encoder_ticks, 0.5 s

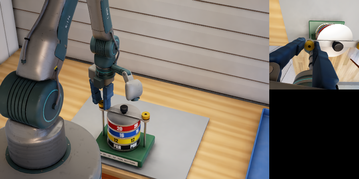R joints 21 39 128 1 14 -167, 413 -150 205, -1 0 -100, -58 -82 0, 28. Torso joints 392. Base. Camera -834 -267 1203, 80 1 -60, 3 -100 2
2292,2488,3504,2054,2202,149,28,392,0,0,2048

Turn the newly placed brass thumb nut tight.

2286,2485,3517,2064,2193,537,22,392,0,0,2048
